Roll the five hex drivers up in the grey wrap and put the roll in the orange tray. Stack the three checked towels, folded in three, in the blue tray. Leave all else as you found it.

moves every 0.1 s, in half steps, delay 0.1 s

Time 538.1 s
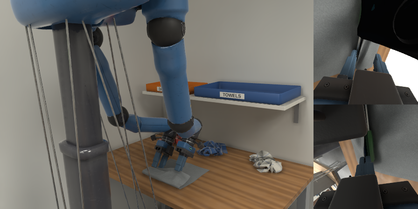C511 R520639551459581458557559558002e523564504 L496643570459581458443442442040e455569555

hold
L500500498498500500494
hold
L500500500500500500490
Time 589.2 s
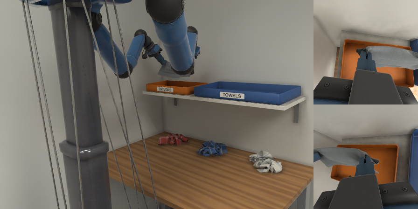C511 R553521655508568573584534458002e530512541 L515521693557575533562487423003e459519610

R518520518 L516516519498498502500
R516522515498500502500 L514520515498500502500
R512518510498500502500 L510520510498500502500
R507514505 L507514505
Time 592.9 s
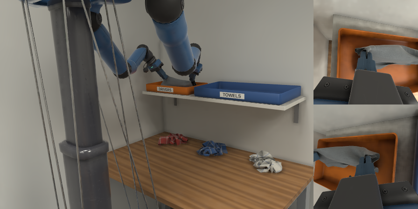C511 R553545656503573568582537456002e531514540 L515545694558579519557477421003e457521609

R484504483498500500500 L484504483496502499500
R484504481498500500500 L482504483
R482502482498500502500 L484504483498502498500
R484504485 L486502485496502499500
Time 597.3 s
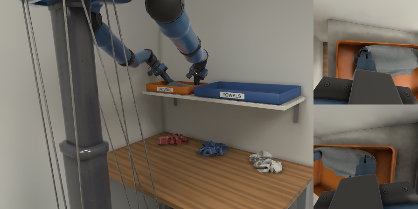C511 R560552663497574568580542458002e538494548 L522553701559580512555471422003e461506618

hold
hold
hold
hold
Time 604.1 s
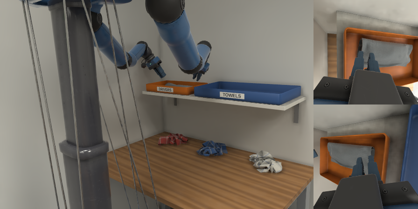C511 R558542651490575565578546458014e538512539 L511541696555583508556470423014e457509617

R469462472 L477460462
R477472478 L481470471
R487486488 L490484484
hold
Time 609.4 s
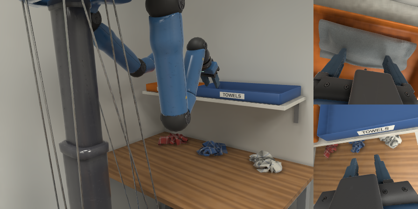C511 R565540559537574557577510437040e516554476 L531552674518597518571500430089e476519601

L500504500
L498504500
L498504500
L500504498
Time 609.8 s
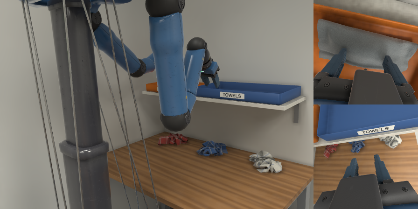C511 R565540559537574557577510437040e516554476 L531553674518597518571500430089e476519601

L500506498
L500506500
L500504500
L500504500
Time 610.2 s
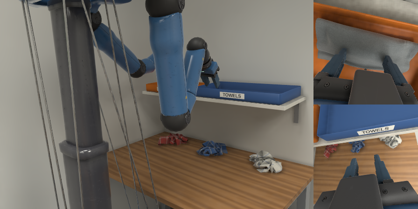C511 R565540559537574557577510437040e516554476 L531554674518597518571500430089e476520600

L500504500
L500504500
L500502498500500500497
hold
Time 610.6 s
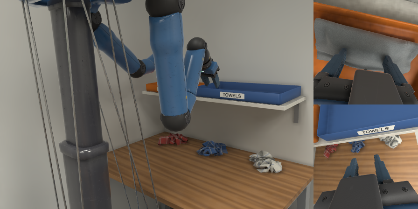C511 R565540559537574557577510437040e516554476 L531555674518597518571500430089e476520600

L500500500
hold
hold
hold
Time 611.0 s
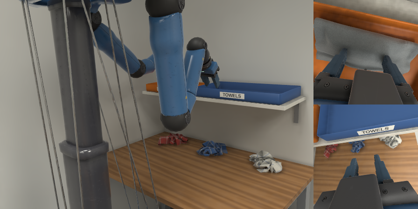C511 R565540559537574557577510437040e516554476 L531555674518597518571500430086e476520600

hold
L500500500500500500503
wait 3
L500502502500500500503
L500502500500500500497
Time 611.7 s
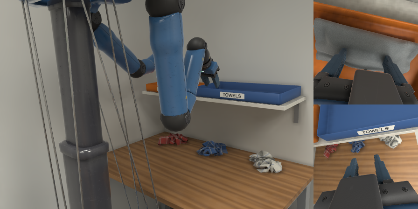C511 R565540559537574557577510437040e516554476 L531555674518597518571500430089e476520600

L500500500
hold
hold
hold
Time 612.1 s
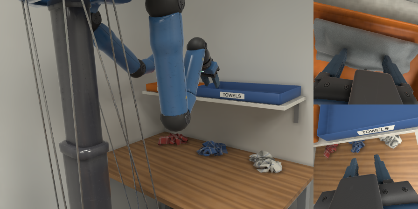C511 R565540559537574557577510437040e516554476 L531555674518597518571499430086e476519601

hold
L500500502
L503500505502500500503
L508502508
R500500500 L508502508
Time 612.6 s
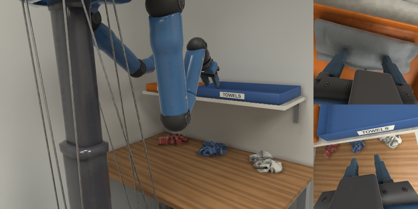C511 R565540559537574557577510437040e516554476 L532555675519596519571500430086e476519601

L508502508502500500497
L508504508
L508504508
L508504508502500500509
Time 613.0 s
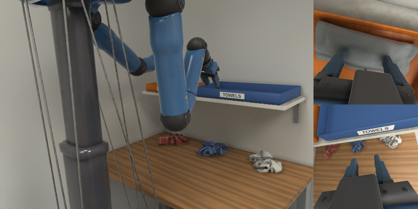C511 R564540558537574557577510437040e516554476 L534555676519596519571500430089e477517602

L508506510
L506506511
L506506509502500500500
L508506508
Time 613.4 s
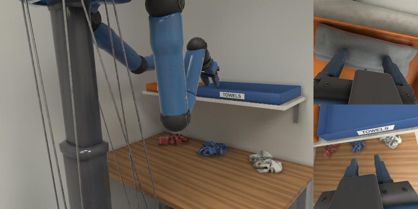C511 R564540558537574557577510437040e516554476 L536555678520596520571500430088e478515603

L506506507
hold
hold
hold
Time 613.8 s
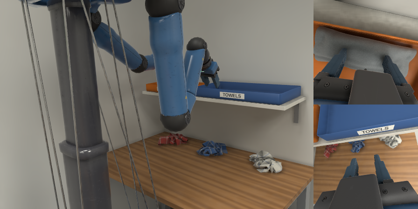C511 R564540558537574557577510437040e516554476 L537555679521596521571500430088e479514604

hold
L501508504500498500500
L504508507502498500500
L506506509502500500500
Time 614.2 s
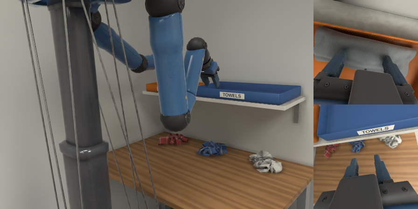C511 R564540558537574557577510437040e516554476 L537555679521596521571499430088e479514604

L506506511502500500500
L506508511502500500500
L506508509502500500500
L506508509504500499500
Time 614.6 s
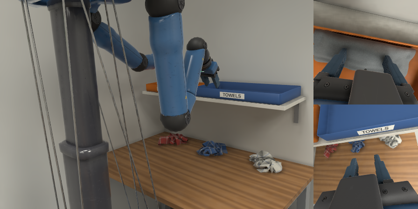C511 R564540558537574557577510437040e516554476 L538555681523595522571499430088e479512605

hold
hold
hold
L500508502
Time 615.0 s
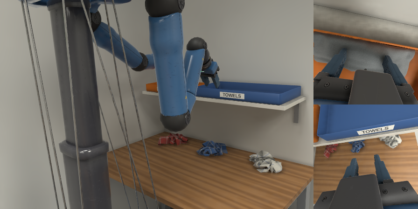C511 R564540558537574557577510437040e516554476 L539555682524594523571499430088e479512605

hold
hold
hold
hold
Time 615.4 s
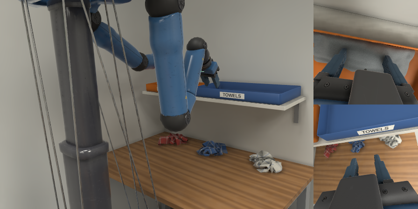C511 R564540558537574557577510437040e516554476 L539555682524594523571499430088e479512605

hold
hold
hold
L498500502502498500497
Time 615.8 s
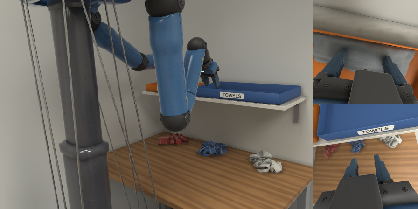C511 R564540558537574557577510437040e516554476 L539555682524594523571499430088e479512605

L498490500505498497490
L495476497511500494500
L490466490512500489490
L476458477513500487495
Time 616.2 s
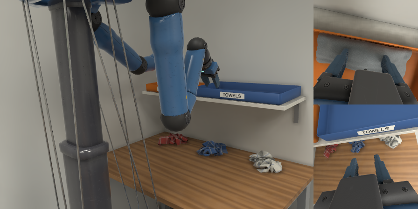C511 R565540559537574557577510437040e516554476 L539551682528592528571500430078e478516603

L461454462515500486492
L446460448513500487500
L439466444513500487500
L434478441508500492500
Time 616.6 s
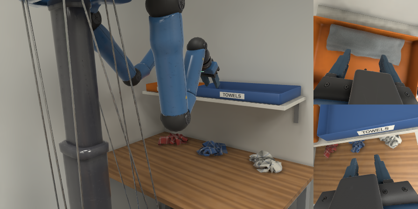C511 R565540559537574557577510437040e516554476 L529542673537585538572500430070e470529594

L431488439
L429494438
L425496439
L428500444
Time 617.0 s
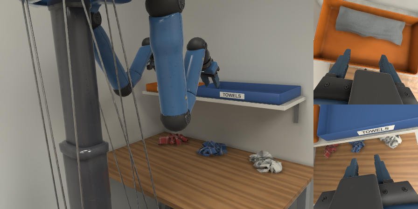C511 R565540559537574557577510437040e516554476 L513539660539583540572500430070e460540584

L432506449497500503500
L434532453493500506500
L440560458492500508500
L448580466492500508500
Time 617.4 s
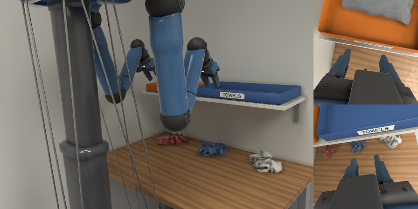C511 R564540559537574557577510437040e516554476 L497546647536585537572500430070e449548571

L460588478492500508500
L476590491492500508500
L488588501492500508500
L493588506492500508500
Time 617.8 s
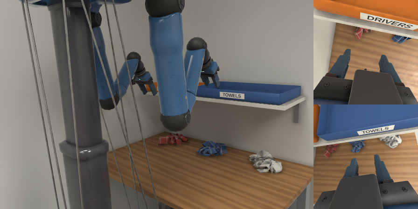C511 R564540558537574557577510437040e516554476 L491563645532589532572500430070e444551564

L495588507492500508500
L497592507493500508500
L499592506493500508500
L501578504495500505500
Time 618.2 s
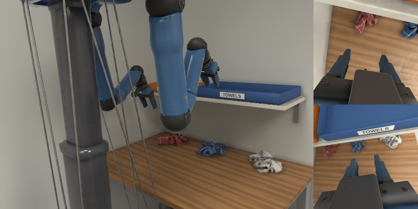C511 R565540559537574557577510437040e516554476 L490584646526593527571500430070e443552561

L503554503497500503500
L502528502498500502500
hold
hold
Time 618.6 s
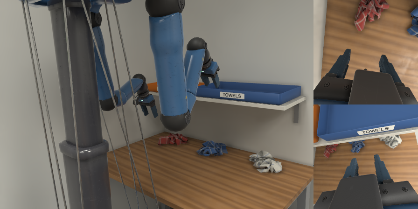C511 R565540559537574557577510437040e516554476 L490594647524594524571500430070e443552561

hold
L498500498
R500508500e500508500 L498508500e500508500
R500524500e500524500 L500524500e500524500
R500540500e500538498 L500538500e500538500
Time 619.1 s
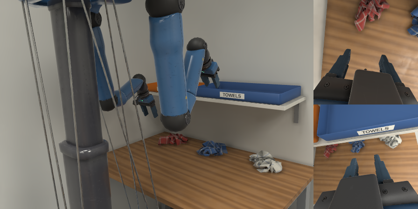C511 R565541559537574557577510437040e516554476 L490595647524594525571500430070e443552561

R500550500e496542493 L500548500e500542500
R500548500e496542493 L500548500e500540500
R500542498e500540498 L500542500e500540500
R500538498e500540500 L500538500e500540500
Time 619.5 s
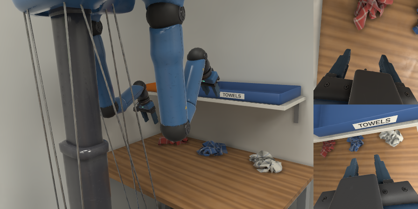C511 R565551559537574557577510437040e516563474 L490605647524594524571500430070e443561561

R500538500e500540500 L500538500e500540500
R500532500e503540505 L500532500e500540502
R500518500e506530511 L500518500e500532502
hold
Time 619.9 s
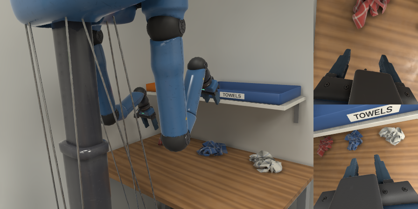C511 R565560558537574557577510437040e516573475 L490614647524594525571500430070e443572561

hold
hold
hold
L502502500500500500494
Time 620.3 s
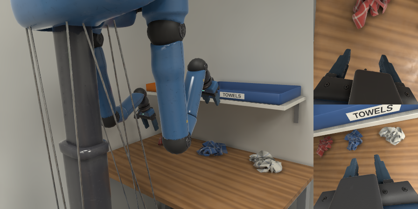C511 R565560559537574557577510437040e516574476 L490614647524594525571500430070e443572561

R500500500 L517516502503500497500
L535532509508500492483
L552544513512500487500
L563552517515500484480
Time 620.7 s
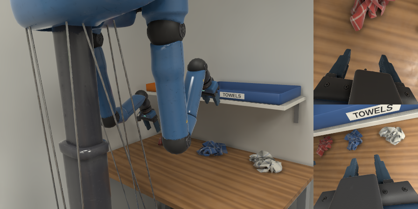C511 R565560559537574557577510437040e516574476 L494617648526592527571500430064e444572561

L564554521517500484500
L560550522515500484494
L555546525513500487500
L549542526514500489496
